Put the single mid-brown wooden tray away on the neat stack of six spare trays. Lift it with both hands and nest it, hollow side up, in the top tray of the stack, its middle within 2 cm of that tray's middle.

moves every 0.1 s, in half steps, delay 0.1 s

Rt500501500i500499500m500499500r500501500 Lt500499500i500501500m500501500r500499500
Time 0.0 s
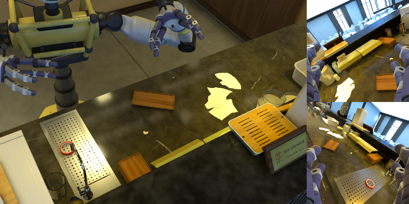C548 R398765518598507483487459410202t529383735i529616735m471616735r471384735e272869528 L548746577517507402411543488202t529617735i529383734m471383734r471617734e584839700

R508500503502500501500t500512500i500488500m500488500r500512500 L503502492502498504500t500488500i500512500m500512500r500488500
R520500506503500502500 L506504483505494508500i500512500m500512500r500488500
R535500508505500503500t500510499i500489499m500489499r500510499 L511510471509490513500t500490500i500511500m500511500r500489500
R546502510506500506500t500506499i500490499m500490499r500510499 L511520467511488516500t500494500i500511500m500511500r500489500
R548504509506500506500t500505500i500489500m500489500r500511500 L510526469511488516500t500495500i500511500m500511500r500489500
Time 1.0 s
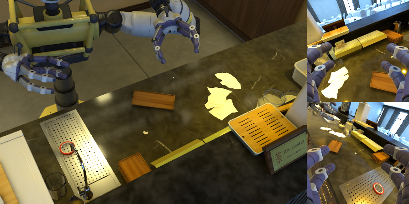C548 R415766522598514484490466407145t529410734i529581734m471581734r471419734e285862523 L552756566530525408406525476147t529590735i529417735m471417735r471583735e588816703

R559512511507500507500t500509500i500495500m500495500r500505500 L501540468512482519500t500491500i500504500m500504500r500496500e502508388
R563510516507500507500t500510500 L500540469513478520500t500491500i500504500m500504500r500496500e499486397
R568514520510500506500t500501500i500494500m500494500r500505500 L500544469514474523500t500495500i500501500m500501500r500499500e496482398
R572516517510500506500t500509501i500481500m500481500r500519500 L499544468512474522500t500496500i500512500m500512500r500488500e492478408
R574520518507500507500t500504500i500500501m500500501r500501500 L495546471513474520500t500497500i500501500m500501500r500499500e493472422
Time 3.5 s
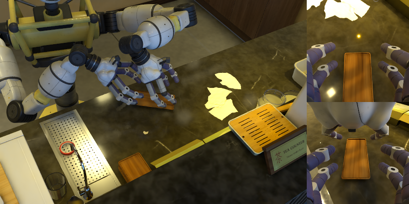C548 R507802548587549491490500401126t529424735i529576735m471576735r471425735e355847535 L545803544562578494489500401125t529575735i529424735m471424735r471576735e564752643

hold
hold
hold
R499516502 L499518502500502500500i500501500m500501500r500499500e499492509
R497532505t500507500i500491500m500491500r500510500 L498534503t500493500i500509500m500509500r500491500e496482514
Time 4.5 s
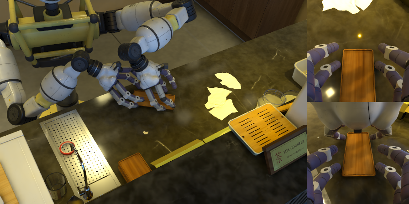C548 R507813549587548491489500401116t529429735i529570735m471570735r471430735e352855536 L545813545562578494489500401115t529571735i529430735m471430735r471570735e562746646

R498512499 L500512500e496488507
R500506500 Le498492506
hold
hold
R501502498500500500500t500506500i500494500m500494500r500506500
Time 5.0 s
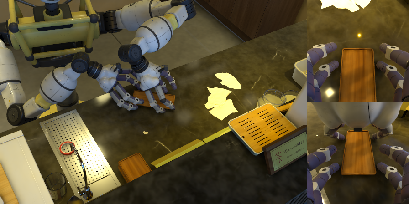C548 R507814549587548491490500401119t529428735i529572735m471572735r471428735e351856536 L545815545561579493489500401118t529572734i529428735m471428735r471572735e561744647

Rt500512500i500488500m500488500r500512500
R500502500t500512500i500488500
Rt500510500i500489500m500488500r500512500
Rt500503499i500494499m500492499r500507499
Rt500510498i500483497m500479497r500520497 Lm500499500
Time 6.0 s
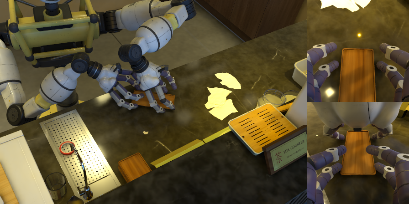C548 R507814549587548491490500401075t529448734i529549734m471564735r471437735e351856536 L545815545561579493489500401118t529572734i529428735m471428734r471572734e561743647

Rm500487500r500512500 Lr500501500e491482506
R503500499m500486499r500513499 Le491482506
R506492499500500507500m500484499r500515499 L503500499500502507500m500500501
R508480498501500513500m500483498r500516499 L506500499500502514500r500500501
R510470499502500515500m500482498r500518499 L507502500501500517500
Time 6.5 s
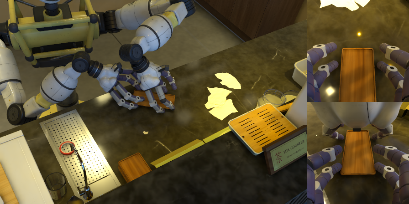C548 R507813549585552491490500401085t529445734i529555734m471563735r471437735e354851536 L545815545557582493488500401118t529572734i529428735m471427734r471573734e560741649

R507470500502500515500m500480498r500519498 L506504499500500514500m500501500
R504482500501500510500m500479498r500521498 L503504499500500507500r500499500
Rm500478497r500522497 L502504501501500503500
R500500500m500477497r500523497
Rm500475497r500525497 Lm500501500
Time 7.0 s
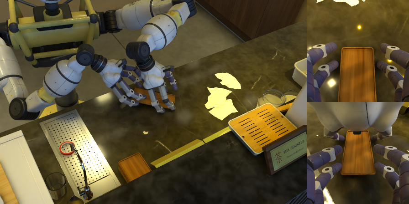C548 R508809549581558492490500401085t529444734i529555734m471563735r471437735e358842535 L545815545552585494489500401118t529572734i529428735m471427734r471573734e562743651

Rm500474496r500526496 Lt500494500i500506500m500507500r500494500
Rm500473496r500527496 L500502500t500488500i500512500m500512500r500488500
Rm500472495r500529495 L500500500t500488500i500512500m500512500r500488500
R500498500m500470495r500530495 Lt500490500i500511500m500512500r500488500
Rm500469495r500531495 L500500500t500495500i500505500m500499500r500500501
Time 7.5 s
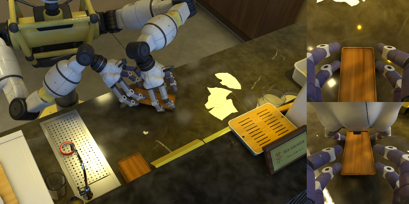C548 R508809549581558492490500401085t529444734i529555734m471563735r471437735e358842535 L545815545552585494489500401092t529559735i529441735m471436734r471564734e562743651

Rm500468494r500532494 Lt500499500m500504500r500496500
Rm500467494r500533494 L500498500t500492498i500513497m500516498r500484498
R497494501499500497500m500465494r500535493 L498488499500500496500t500483496i500527494m500530495r500470495
R493486500498502492500m500464493r500536493 L496474500500500493500t500478495i500532492m500539492r500462492e485478498
R490472501498504489500m500463493r500537493e494514501 L490458496499504490500t500508502i500488502m500508500r500492500
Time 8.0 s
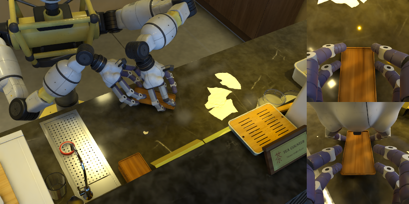C548 R508807549582556491489500401085t529445734i529555734m471563735r471438735e357843535 L545813545554584494489500401047t529540731i529467729m471437734r471562734e561741651

R487462499499508487500m500462492r500538492e497508501 L487446487499510487500m500509501r500491501
R480454487499516490500m500461492r500539492e496494495 L477440469499516487500i500477505m500510500r500490500
R469454474498520492500m500459491r500540491e479470477 L464440449499520490500m500513500r500488500
R461456461499522494500m500458491r500542491e464450463 L456448432499522494500m500514499r500486498
R459464453498524499500m500457490r500543490e471450467 L451462421499524497500m500515499r500484498
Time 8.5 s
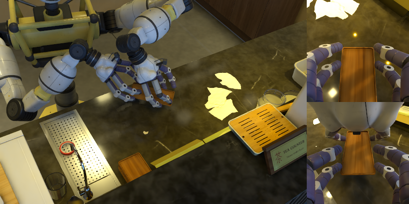C548 R501796544585548478475500403085t529444734i529555734m471562735r471438735e353839531 L538798534559579485474500403086t529556734i529444735m471437735r471564735e553733646

R459474448500526500500m500456490r500544490 L449474416498526499500m500516498r500483498
R459480448500526500500m500455489r500545489 L447482416498526499500m500517498r500481498
R461484447499526502500m500454489r500546489 L444486412496528500500m500519498r500480498
R460488444499528502500m500453489r500547489e480456480 L442488409496530500500m500520497r500478497
R464492444499530502500m500451488r500548488e471446475 L444492410496530500500m500521497r500477497
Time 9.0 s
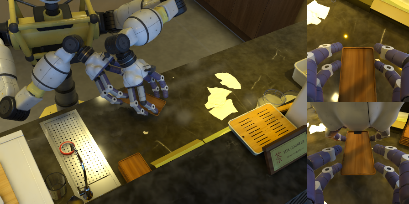C548 R490790529577548459452501412085t529444734i529555734m471563735r471438735e348831526 L523792511554579472452501412086t529556734i529444735m471437735r471563735e543732632

R464494444499530502500m500450488r500549488e468432472 L443494411497530501500m500523497r500476497
R465494443499528502500m500449487r500550487e460418470 L441496410497532501500m500524496r500474496
R468496439499528502500m500448486r500551487e453410470 L441500410496530500500m500525496r500473496e474508462
R469498437501526503500m500447486r500552486e454408476 L443500411494528501500m500526496r500472496e474506462
R469498437501526503500m500446486e461424483 L441500413494528501500m500528495r500471495
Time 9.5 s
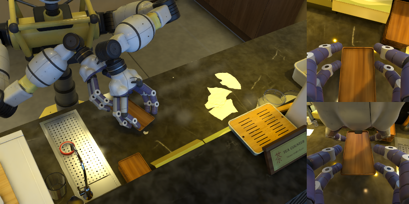C548 R479789511562548438429500430085t529444734i529555734m471562735r471438735e337811519 L506791484544580458429501429086t529556734i529444735m471437735r471563735e534734620

R471502434501524503500r500553486e465428487 L443500411496528500500m500529495r500469495
R474504433501524503500m500445485r500554486e472444492 L448504415496526500500m500530494r500468495
R477500436500520500500e482456495 L454502419494522501500m500532494r500467494e472520458
R483502442500516500500e479454496 L461502430496518502500m500533493r500466494e488516485
R492508450499512502500e487464499 L475508442497516501500m500534493r500465494e482524472
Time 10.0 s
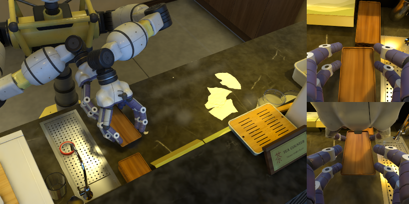C548 R472791496550549428418500443085t529444734i529555734m471562735r471438735e330797517 L493792465535580451418501443086t529556734i529444735m471438735r471563735e524738607

R501498458498510499500 L487502454496510500500m500535493r500463493
R501502479500506500500 L492502479496506500500m500536492r500462493
L500500493m500537492r500461492
Lm500538492r500459492
R502500501 Lm500539491r500458491
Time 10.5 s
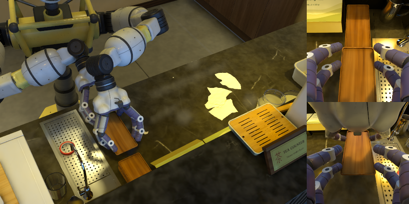C548 R472790490546549426415500447085t529444734i529555734m471562735r471438735e330794517 L492792458533579448415501448086t529556734i529444735m471438735r471563735e522741604

Lm500540491r500457491
R506500494 L503500495m500541490r500456490
R512498481 L511500483m500542490r500455490
R521500466500498500500 L520502468m500544489r500454489
R531504451 L530504453m500545489r500452489
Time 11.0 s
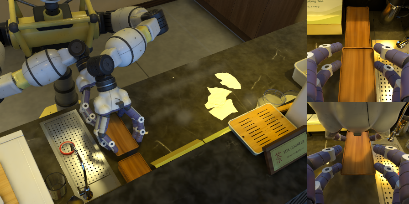C548 R475791485546549426415500447085t529444734i529555734m471562735r471438735e331793517 L495793453532579448415500448086t529556734i529444735m471438735r471563735e520742602

R534504443 L534504443500498500500m500546488r500451488
R536504440 L535504442m500547488r500450488
R536508440 L535508442r500449487
R536512440497496498500 L536512443m500549487r500448487
R532516447 L532516449497498498500r500447486
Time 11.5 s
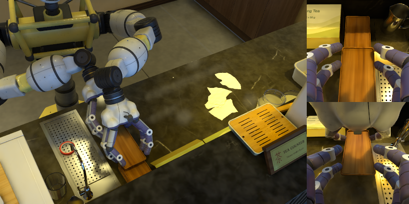C548 R485793469546550427416499446085t529444734i529555734m471562735r471438735e336793519 L504795438532580449415500447086t529556734i529444735m471438735r471562735e511750592

R525520457 L524520458m500550487r500446486
R518522471 L515520472m500551486r500445485
R510522485 L507518485m500552486
R504518493 L500516496
Re495516497 L500508500m500553486
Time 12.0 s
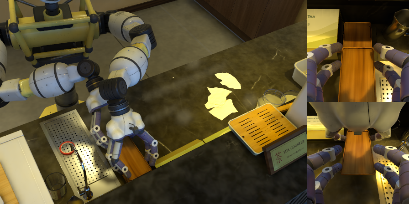C548 R488798464547549427416500446085t529444734i529555734m471562735r471438735e337796519 L507800432533579448415500447086t529556734i529444735m471438735r471562735e508755588

Lm500554485e502496504
Lm500555485
hold
hold
hold
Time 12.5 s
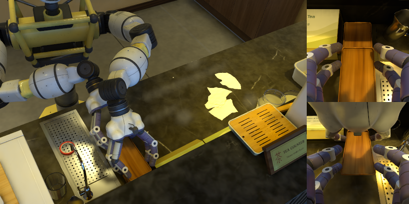C548 R488798464547549426416500446085t529444734i529555734m471562735r471438735e337797519 L508800432533579448416500446086t529556734i529444735m471438735r471562735e508754588

Lt500509500i500493500m500539492r500461492
Lt500517500i500486500m500485500r500515500
Li500486500
Li500490500m500485500r500515500
Li500495500
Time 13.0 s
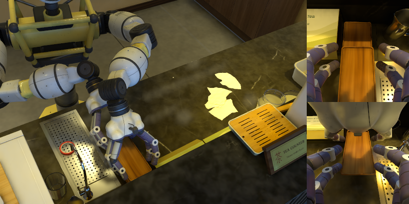C548 R488798463547548426416500446085t529444734i529555734m471562735r471438735e337797519 L507800432533579448415500447118t529572734i529429735m471424735r471577735e508754588

Lm500501500r500499500
Lm500504500r500496500
hold
hold
Lr500498500
hold
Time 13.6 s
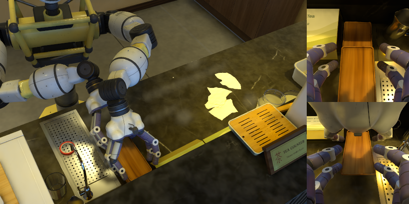C548 R488798463547548426416500446085t529444734i529555734m471562735r471438735e337797519 L507800432533579448415500447119t529573734i529428735m471427735r471573735e508754588

hold
L500482500
L502462501
L506436509
L511422516
R504500493502500501500 L521410527
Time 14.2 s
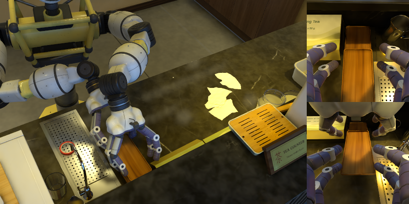C548 R488798463547548426416500446085t529444734i529555734m471562735r471438735e337797519 L509788434533579448415500447119t529573734i529428735m471427735r471573735e506750589

R509498486503500502500 L527406536
R516498479503500502500 L538412545
R516500475503500502500 L542422553
R516502475 L545428559
R514500478 L549430564
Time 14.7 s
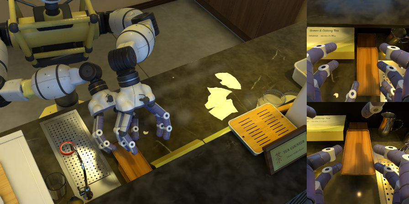C548 R491798458546552428416500446085t529444734i529555734m471562735r471438735e342795521 L518766446533578448415500447119t529573734i529428735m471427735r471573735e512740599

R511500486 L547440563
R507502485 L545452557
R504502490 L540464549
L530474538
L517488522
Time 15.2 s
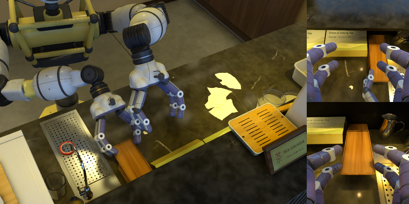C548 R493798456547551428416500446085t529444734i529555734m471562735r471438735e343794522 L529753461533578447415500447119t529573734i529428735m471427735r471573735e524734611

L506498506
hold
hold
Rt500483501i500514501m500486499r500513499
Rt500483500m500515500r500485500
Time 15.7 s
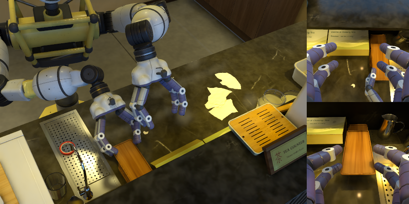C548 R493798455547551428416500446093t529440735i529559735m471563735r471438735e343795522 L530753461533579448415500447119t529573734i529428735m471427735r471573735e524734611

Ri500513500m500515500r500485500
Ri500507499m500515500r500485500
Rm500506499r500494499
Rm500498499r500502499
Rm500495500r500505500
Rm500496500
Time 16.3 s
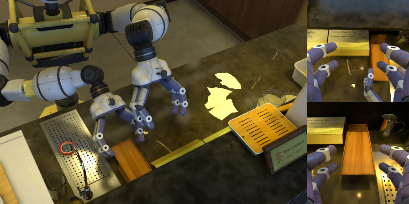C548 R493798455547551428416500446119t529428734i529572735m471575734r471425734e343795522 L530753461533579448415500447119t529573734i529428735m471427735r471573735e523734611

hold
hold
R485502524497502498500e485514493 Le500498500
R471504546495502497500e469520485
R459502550495502497500e461518483 Le500496504
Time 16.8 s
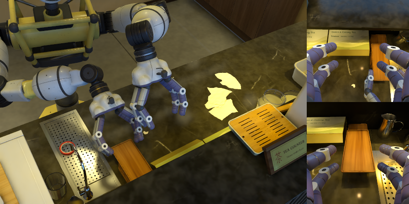C548 R490798460547549426416500446119t529428734i529573735m471573734r471427735e340797520 L530753461533579448415500447119t529573734i529428735m471427735r471573735e523734611

R456502536
R444500510
R434502484
R435502461503500502500
R447502457
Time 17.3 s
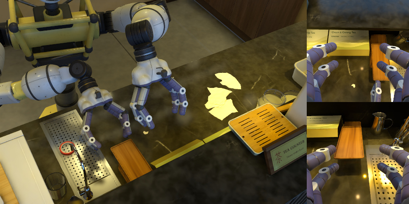C548 R475798461547547425416500446119t529428734i529573735m471573734r471427735e325800515 L530753461533579448415500447119t529573734i529428735m471427735r471573735e524733611

R472500461
R496498465
R516500463
R525500461
R528498459
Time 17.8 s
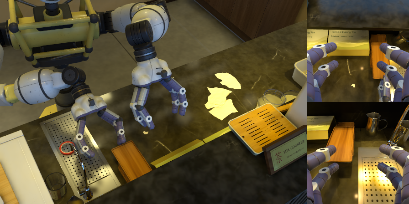C548 R475798451547549426416500446119t529428734i529573735m471573734r471427735e325799515 L530753461533579448415500447119t529573734i529428735m471427735r471573735e523733611

R530498457
R526500462
R521500463
R517500473
R514500478
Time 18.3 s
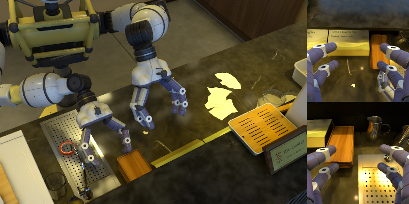C548 R481798441546549426415500447119t529428734i529573735m471573734r471427735e332797517 L530753461533579448416500446119t529573734i529428735m471427735r471573735e523733611

R508500488
hold
hold
R500500500
R499500502
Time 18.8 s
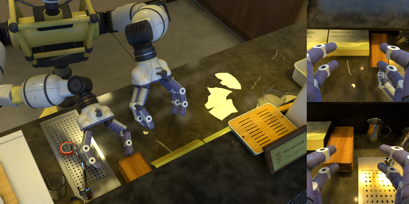C548 R482798439547548426415500447119t529428734i529573735m471573734r471427735e333797518 L530753461533579448415500447119t529573734i529428735m471427735r471573735e523733611

R494496510
R486490522
R477476535e483496494
R470462543e478490493
R467450548
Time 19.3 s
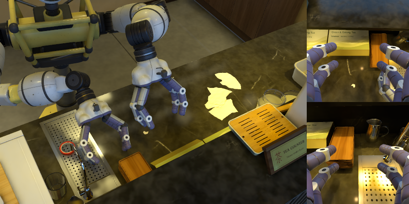C548 R477794446547548426416500446119t529428734i529573735m471573734r471427735e328797516 L530753461533579448415500447119t529573734i529428735m471427735r471573735e523734611

R468438551
R466438554
R466442554
R464446557
R460450560
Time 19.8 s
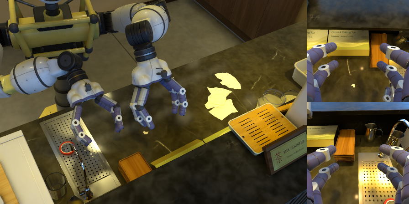C548 R468778461548547426416500446119t529428734i529573735m471573734r471427735e322789515 L530753461533579448415500447119t529573734i529428735m471427735r471573735e523734611

R461460558
R465470556e488484500
R471480546
R479490534
R488496519
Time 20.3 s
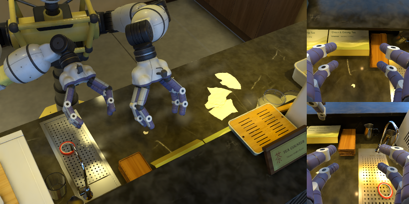C548 R460771474548547426416500446119t529428734i529573735m471573734r471427735e317785515 L530753461533579448415500447119t529573734i529428735m471427735r471573735e523733611

hold
R501500498
hold
hold
hold
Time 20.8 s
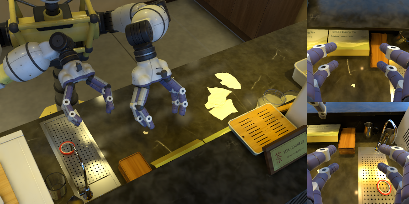C548 R459771475547548426415500447119t529428734i529573735m471573734r471427735e317784515 L530753461533579448415500447119t529573734i529428735m471427735r471573735e523733611

R500500500
hold
hold
hold
hold
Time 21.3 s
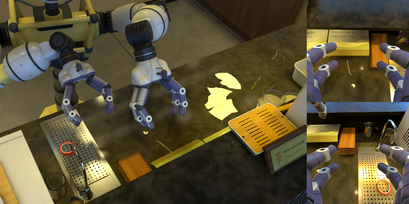C548 R459771475547548426415500447119t529428734i529573735m471573734r471427735e317784515 L530753461533579448415500447119t529573734i529428735m471427735r471573735e523733611

hold
hold
hold
hold
hold
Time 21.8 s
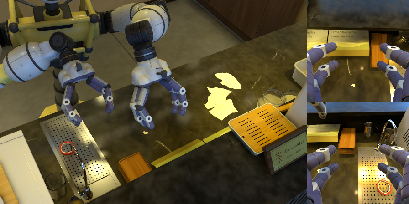C548 R459771475547548426415500447119t529428734i529573735m471573734r471427735e317784515 L530753461533579448415500447119t529573734i529428735m471427735r471573735e523733611

done
